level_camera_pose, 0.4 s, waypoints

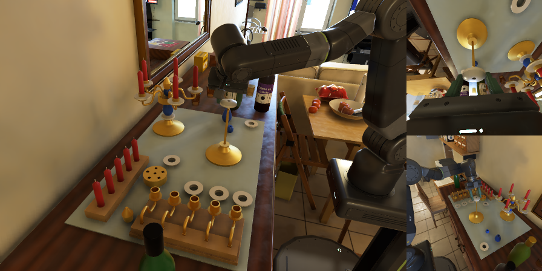R 96 338 731, 13 87 49, -97 0 25, 53. Base. Camera 563, 2 54 84, 100 -4 0
R524585433513587549403500525053 B500500500

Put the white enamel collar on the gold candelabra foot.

R524588435513586549403500525050
